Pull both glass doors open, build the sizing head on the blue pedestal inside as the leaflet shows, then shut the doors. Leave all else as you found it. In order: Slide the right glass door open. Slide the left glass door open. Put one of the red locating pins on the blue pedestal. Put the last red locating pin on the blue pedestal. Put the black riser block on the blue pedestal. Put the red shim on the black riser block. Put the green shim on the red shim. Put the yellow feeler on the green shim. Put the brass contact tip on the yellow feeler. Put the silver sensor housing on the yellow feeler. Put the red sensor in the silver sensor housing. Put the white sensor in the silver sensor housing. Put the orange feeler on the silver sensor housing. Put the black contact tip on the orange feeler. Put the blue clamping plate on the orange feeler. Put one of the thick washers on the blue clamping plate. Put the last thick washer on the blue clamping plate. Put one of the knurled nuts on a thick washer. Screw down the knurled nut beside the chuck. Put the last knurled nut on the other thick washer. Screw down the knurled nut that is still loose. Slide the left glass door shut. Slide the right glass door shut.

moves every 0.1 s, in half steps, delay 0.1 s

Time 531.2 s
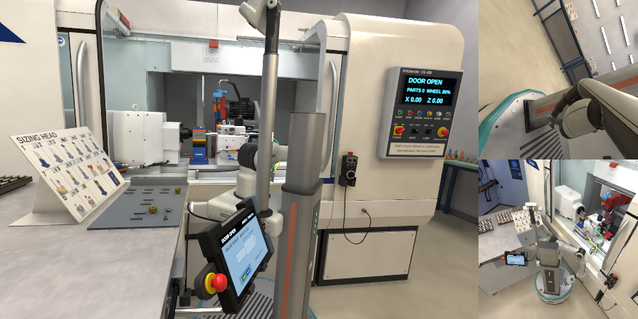C512 R584708523462586467528477407000t527559676i530579678m509562597r486559586l470557578e584555565

R497458499e500462500
R498458501e500460500
R500458500e500460500
R500460500e500462500
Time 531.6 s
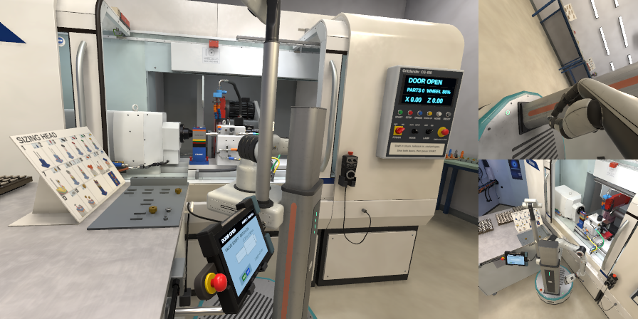C512 R584700523462586467528477407000t527559676i530579678m509562597r486559586l470557578e584546565

R497460499e500462500
R497462499e500466500
R497472499e498474501
hold
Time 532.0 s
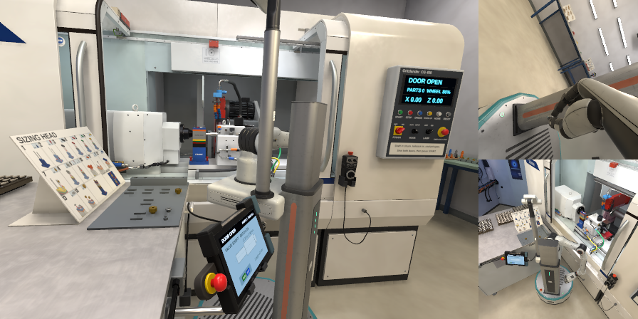C512 R584690523462586467528477407000t527559676i530579678m509562597r486559586l470557578e584537565

hold
R500498500
hold
hold
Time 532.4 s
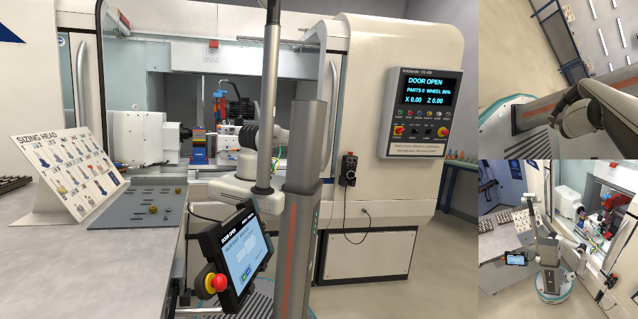C512 R584689523462586467528477407000t527559676i530579678m509562597r486559586l470557578e584536564

R503478505507504505500
R510454511514508511500
R516430514522508513500
R518414518529508514500
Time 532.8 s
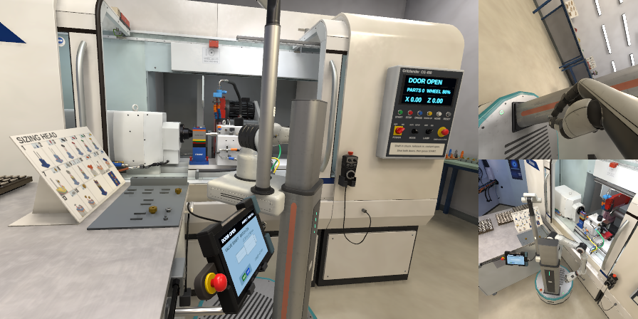C512 R585684525458586473526483405000t527559676i530579678m509562597r486559586l470557578e586530562

R517400521531506513500
R513392522530504512500
R506392526529500508500
R499392530525494505500
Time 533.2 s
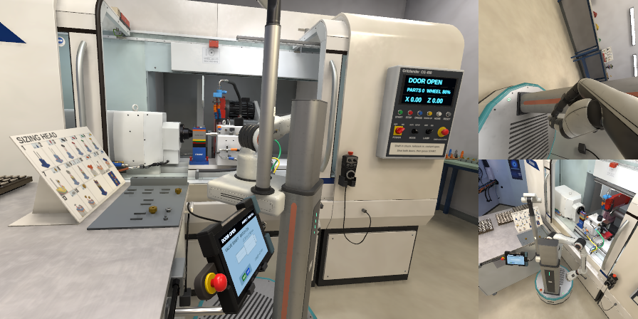C512 R588664531449586495523507403000t527559676i530579678m509562597r486559586l470557578e589503552

R487394538517488503500
R475400544512482501500
R461406553504476500500
R451410558498472496500
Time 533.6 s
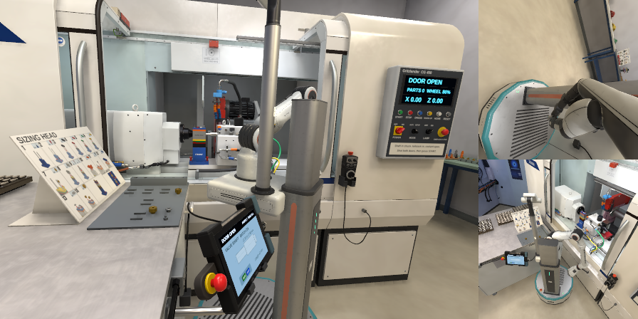C512 R587644538448585503529521407000t527559676i530579678m509562597r486559586l470557578e578479547

R440416559493468495500
R434418555490466494500
R431416550491466491500
R429414546493466490500
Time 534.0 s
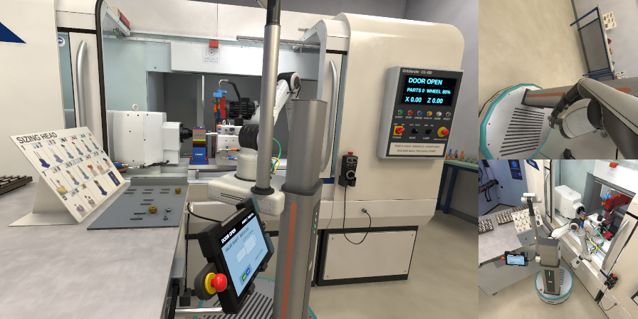C512 R577625549452587490550517415000t527559676i530579678m509562597r486559586l470557578e557464551

R426416544495464494500
R424420545498466496500
R420426546501468497500
R418432547502468499500
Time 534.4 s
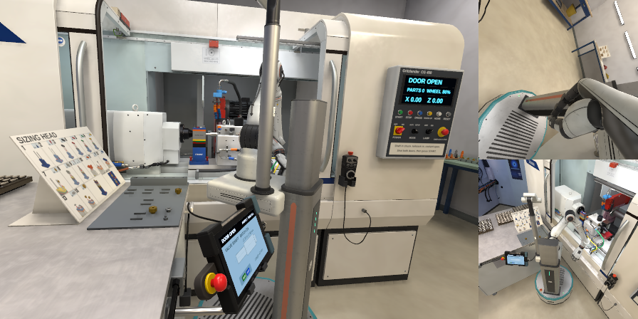C512 R562607559464590475572509431000t527559676i530579678m509562597r486559586l470557578e535453545

R413440545503468501500
R408444544504468503500
R402448540506468504500
R400452532504470504500
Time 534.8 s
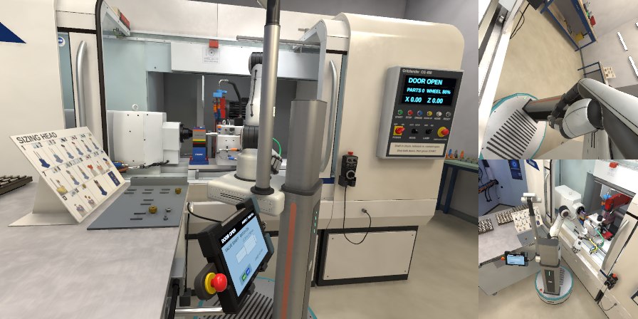C512 R543591569475592469588508454000t527559676i530579678m509562597r486559586l470557578e521447536

R396454525505472506500
R394456519505472506500
R390458512504470507500
R393462504504470509500
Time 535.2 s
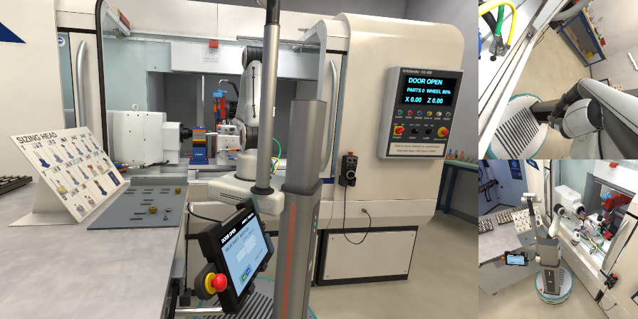C512 R521581575481593468596511475000t527559676i530579678m509562597r486559586l470557578e514444526

R391462496504470509500
R392462489503470510500
R390464481504470512500
R392466471504470512500
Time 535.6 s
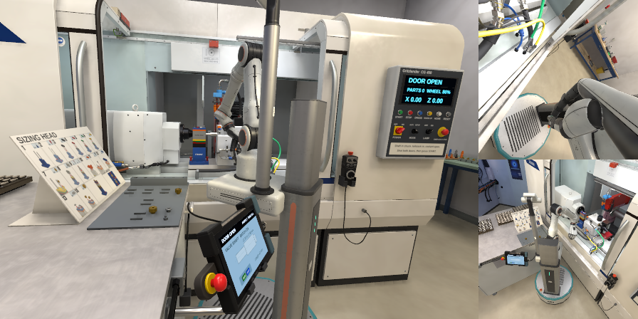C512 R501574575485593467599514496000t527559676i530579678m509562597r486559586l470557578e511442518

R395468465501470511500
R396470458501468511500
R400472451501468511500
R403472443499468512500
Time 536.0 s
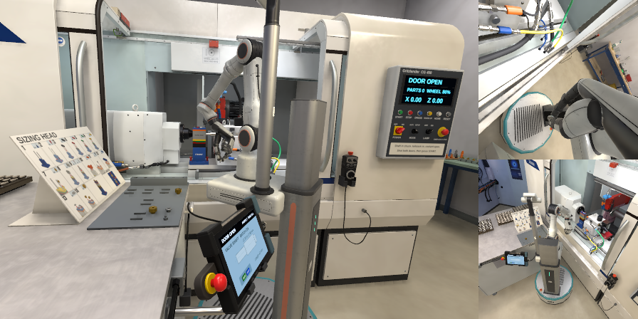C512 R476566567488593466595520522000t527559676i530579678m509562597r486559586l470557578e511441512

R409474438499470512500
R413476432499468512500
R415478424496466511500
R419480418496466511500
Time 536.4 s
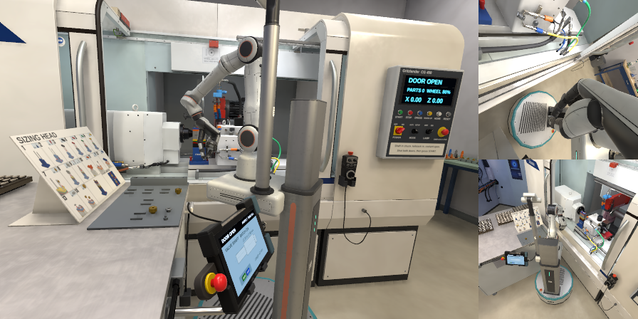C512 R456561553491593464586525545000t527559676i530579678m509562597r486559586l470557578e512441508

R426482414496468511500
R432484409496468509500
R438488406496468509500
R443492399496466509500
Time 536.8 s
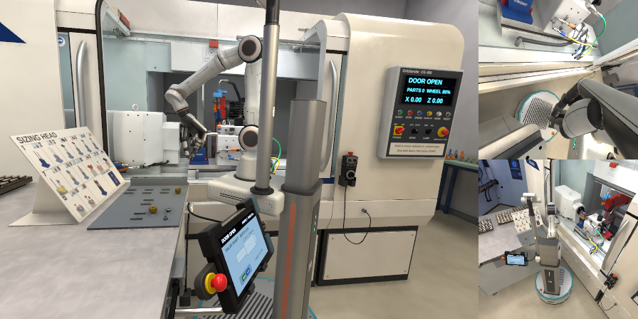C512 R440557535496592461570530564000t527559676i530579678m509562597r486559586l470557578e512441506

R453496396495466507500
R459498395494466505500
R466504396493468504500
R473510391493466504500
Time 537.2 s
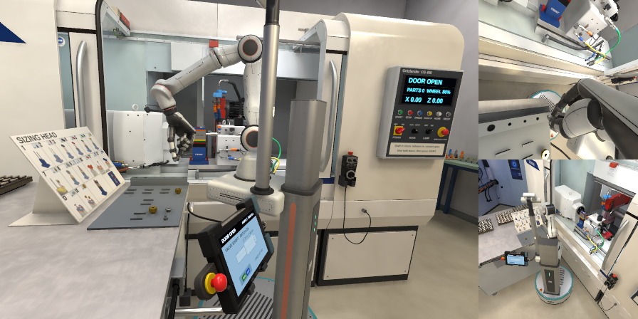C512 R430556512502591460551534579000t527559676i530579678m509562597r486559586l470557578e510441505

R480516387494466501500
R489522387495466498500
R497532390495468498500
R504538395494470496500
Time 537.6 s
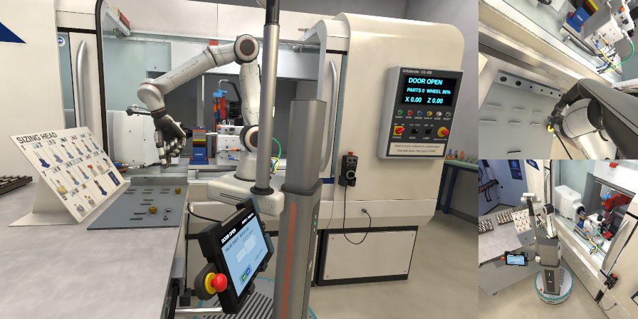C512 R426560488514590459529536589000t527559676i530579678m509562597r486559586l470557578e504442501

R513548400496468493500
R519556408498470492500
R523556424498474492500
R523552439498480492500
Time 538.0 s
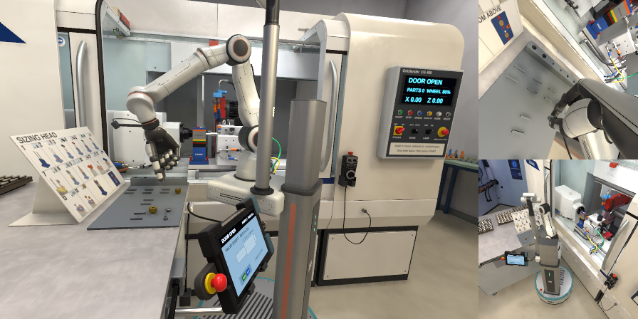C512 R429570467528589464510535593000t527559676i530579678m509562597r486559586l470557578e494445494

R521538461497486495500
R515528477498490496500
R508514489
hold
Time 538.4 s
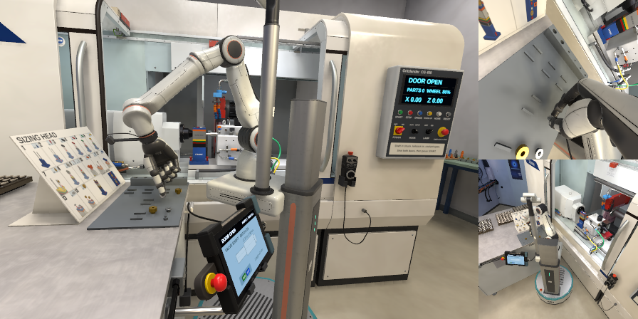C512 R434578458537587468500535594000t527559676i530579678m509562597r486559586l470557578e489448488

hold
hold
hold
hold
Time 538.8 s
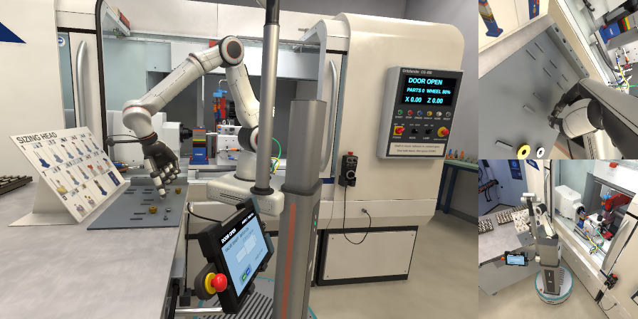C512 R434579457537587467499535593000t527559676i530579678m509562597r486559586l470557578e488448488

R504500503
hold
hold
R503498501
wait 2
R501500502
R501504502
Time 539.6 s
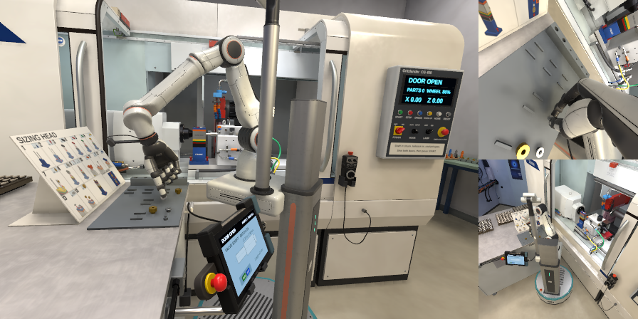C512 R434579457537587467499535593000t527559676i530579678m509562597r486559586l470557578e489448488

R501508502
R503508501
R503508501
R501508502
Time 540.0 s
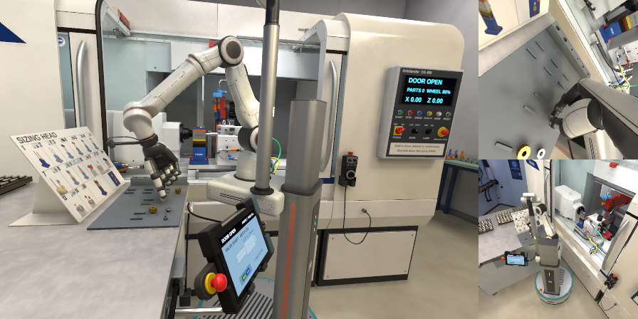C512 R434581457537587467499535593000t527559676i530579678m509562597r486559586l470557578e488448487

R501508502
R501508502
R501508502
R501498502
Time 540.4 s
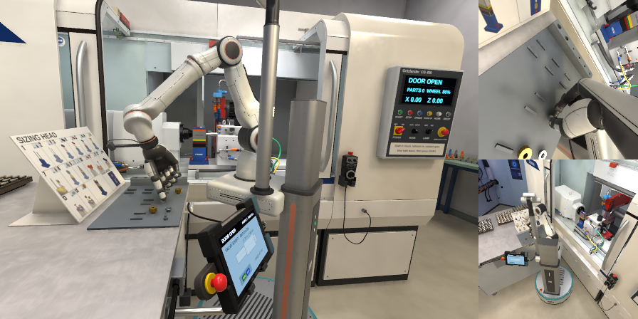C512 R434583457537587467499535594000t527559676i530579678m509562597r486559586l470557578e487449487

hold
hold
hold
hold
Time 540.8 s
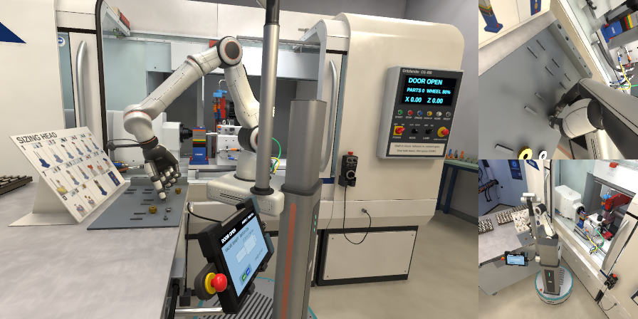C512 R434583457537587467499535594000t527559676i530579678m509562597r486559586l470557578e487449487

hold
Rt501497500i500499500
Rt504496499i500499500
Rt507497499i500499500
Rt507497499
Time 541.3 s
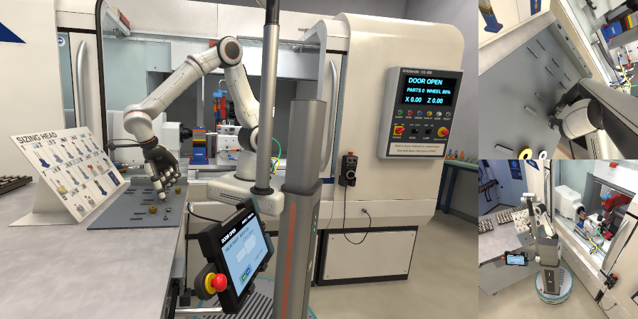C512 R434583457537587467499535594000t527557676i530580678m509562597r486559586l470557578e487449487

Rt504494500
Rt497492501i500501500
Rt493491502i500501500
Rt492490502
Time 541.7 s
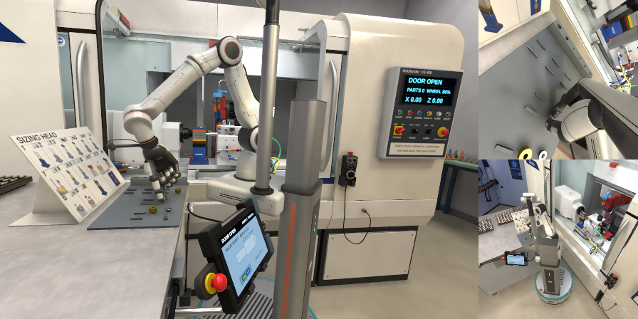C512 R434583457537587467499535594000t534550675i530579678m509562597r486559586l470557578e487449487

Rt495490501
Rt497492501
hold
Rt499499500
